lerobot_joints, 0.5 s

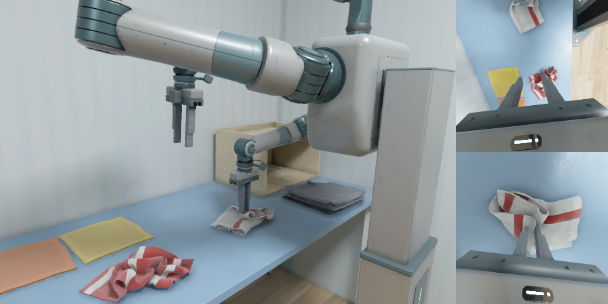R joints 59 20 -93 103 58 -84 85, 481 -27 50, 0 0 -100, 0 100 0, 18. L joints 115 61 -110 134 -84 82 -20, 456 297 377, 7 0 -100, -100 0 -7, 50. Torso joints 865. Base. Camera -346 895 563, 69 -69 -22, -70 -71 1
{"right_j1.pos": 58.8, "right_j2.pos": 20.1, "right_j3.pos": -93.1, "right_j4.pos": 102.9, "right_j5.pos": 58.0, "right_j6.pos": -83.8, "right_j7.pos": 85.1, "right_grip.pos": 14, "left_j1.pos": 114.9, "left_j2.pos": 60.9, "left_j3.pos": -109.7, "left_j4.pos": 133.5, "left_j5.pos": -83.8, "left_j6.pos": 82.4, "left_j7.pos": -19.6, "left_grip.pos": 39, "t1.pos": 864.9, "forward.pos": 0.0, "left.pos": 0.0, "turn_left.pos": 0.0}

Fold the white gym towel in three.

{"right_j1.pos": 58.7, "right_j2.pos": 20.8, "right_j3.pos": -93.0, "right_j4.pos": 103.2, "right_j5.pos": 58.0, "right_j6.pos": -83.5, "right_j7.pos": 84.8, "right_grip.pos": 5, "left_j1.pos": 114.9, "left_j2.pos": 60.9, "left_j3.pos": -109.7, "left_j4.pos": 133.5, "left_j5.pos": -83.8, "left_j6.pos": 82.4, "left_j7.pos": -19.6, "left_grip.pos": 39, "t1.pos": 864.9, "forward.pos": 0.2, "left.pos": 0.0, "turn_left.pos": 0.0}
